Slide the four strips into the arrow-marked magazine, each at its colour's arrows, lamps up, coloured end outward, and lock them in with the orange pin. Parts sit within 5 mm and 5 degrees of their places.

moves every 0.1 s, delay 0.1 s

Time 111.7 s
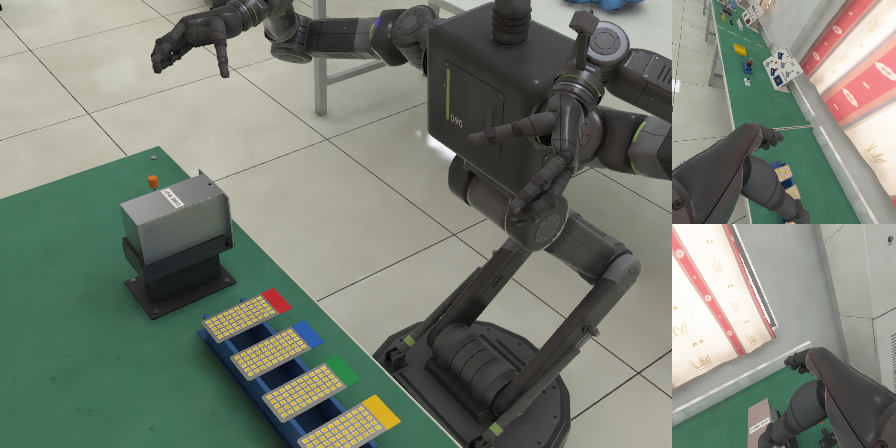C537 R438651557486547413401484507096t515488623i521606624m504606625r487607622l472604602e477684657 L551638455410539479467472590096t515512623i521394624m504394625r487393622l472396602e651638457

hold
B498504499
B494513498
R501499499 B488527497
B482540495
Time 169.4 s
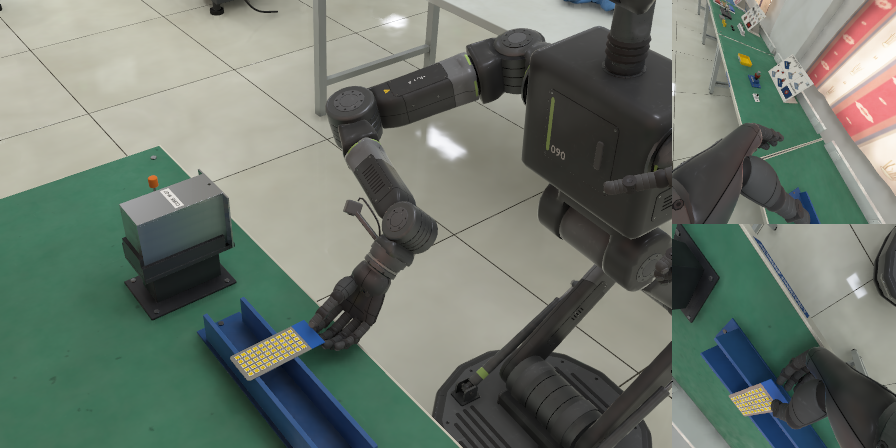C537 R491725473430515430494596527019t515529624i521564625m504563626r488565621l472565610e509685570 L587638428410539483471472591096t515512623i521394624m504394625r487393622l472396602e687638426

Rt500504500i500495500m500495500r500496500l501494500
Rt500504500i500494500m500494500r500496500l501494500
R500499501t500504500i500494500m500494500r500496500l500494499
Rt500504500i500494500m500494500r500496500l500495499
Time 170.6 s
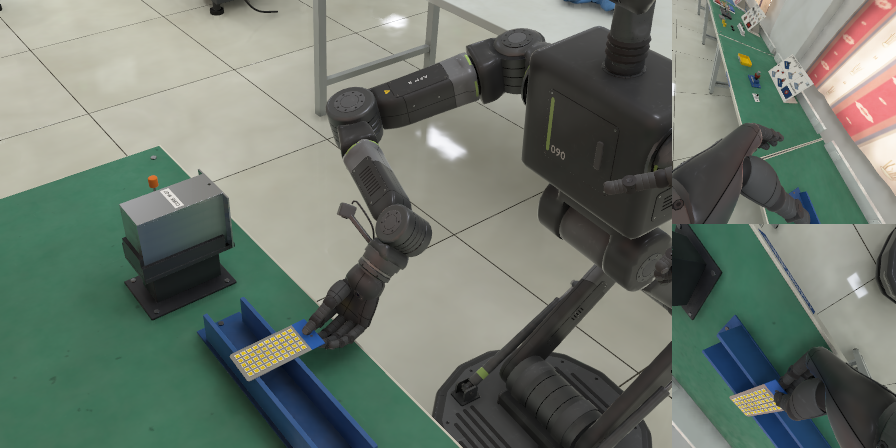C537 R489726472431515430494596527000t515540624i520551626m504550625r488548622l472549609e509685570 L587638428410539483471472591096t515512623i521394624m504394625r487393622l472396602e687638426

hold
hold
R502494503
R506488507
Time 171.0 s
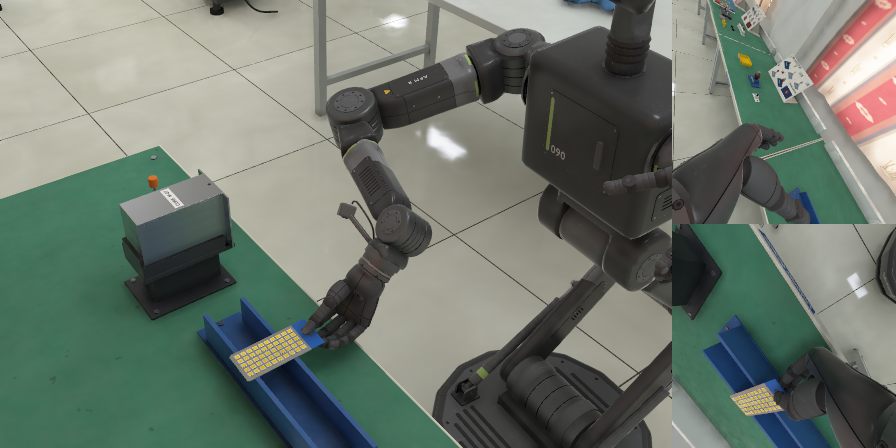C537 R489726472431515430494596527000t516541624i522552626m505550625r488547621l472549609e509685570 L587638428410539483471472591096t515512623i521394624m504394625r487393622l472396602e687638426

R513482518
R518479531
R516476544e492487535
R509474552e493483544
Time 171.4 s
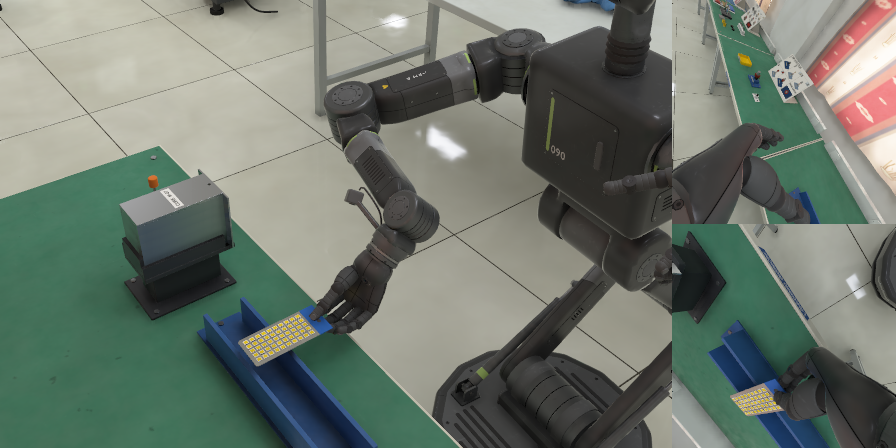C537 R493720477431516430494596527000t516541624i522552626m505550625r488547621l472549609e508683574 L587638428410539483471472591096t515512623i521394624m504394625r487393622l472396602e687638426

R501473557
R497472557
R495473558
R494472557
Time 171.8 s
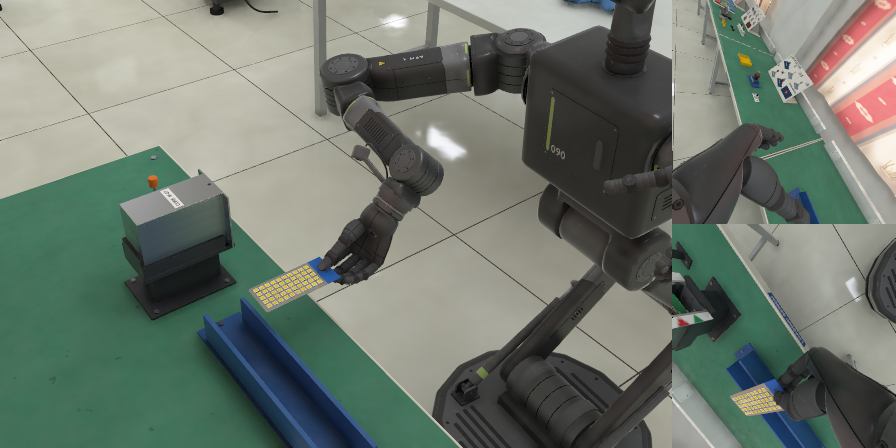C537 R495711497431516430494596527000t516541624i522552626m505549625r488547621l472549609e506677593 L587638428409539483471472591096t515512623i521394624m504394625r487393622l472396602e687638426

R492473558e514480563
R491474558e520479564
R487478557
R483482555
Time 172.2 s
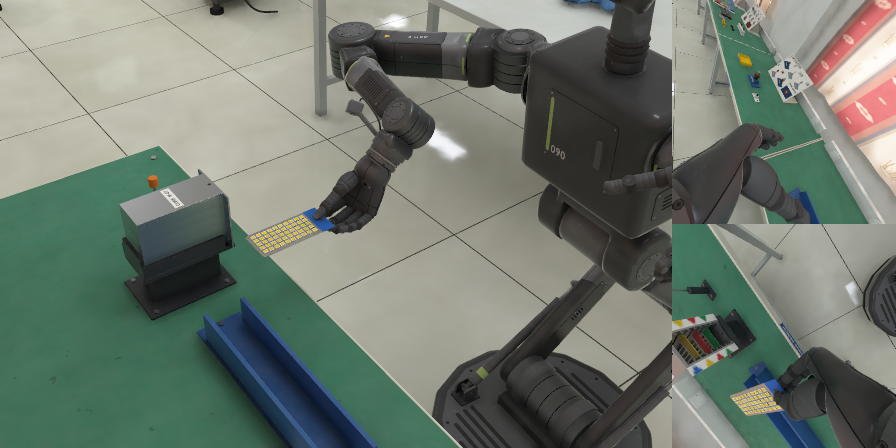C537 R492701519431515430494596527000t516541624i522552626m505549625r488547621l472549609e510670616 L587638428409539483471472591096t515512623i521394624m504394625r487393622l472396602e687639426

R476489552
R473494549
R470497545
R472498541
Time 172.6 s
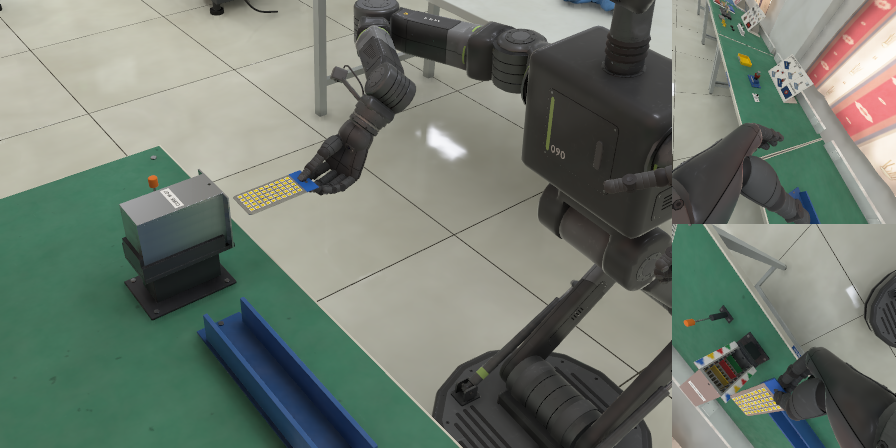C537 R485696539431515430494596527000t516541624i522552626m505549625r488547621l472549609e523666639 L588638428409539483471472591096t515512623i521394624m504394625r487393622l472396602e687639426

R477499531
R485500520t502529485
R493500509
hold
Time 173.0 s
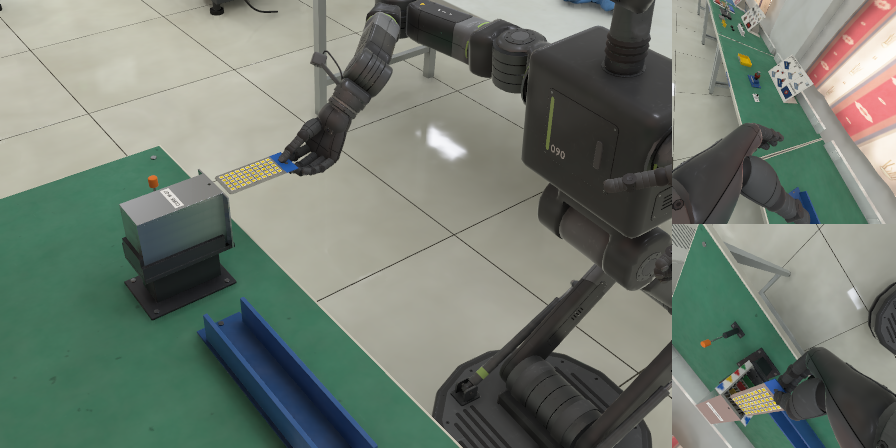C537 R476696551431515429494596527000t516541624i522552626m505549625r488547621l472549609e533665649 L588638428409539483471472592096t515512623i521394624m504394625r487393622l472396602e687638426

hold
hold
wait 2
R499500498
hold
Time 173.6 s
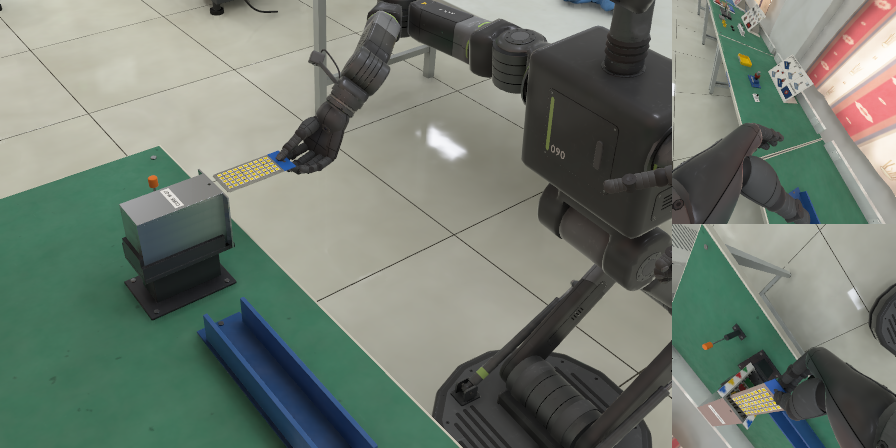C537 R475696552431515430494596527000t516541624i522552626m505549625r488547621l472549609e534665650 L587638428410539483471472591096t515512623i521394624m504394625r487393622l472396602e687638426

hold
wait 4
R499500499
R497501498498500499500
R496502496497500498500
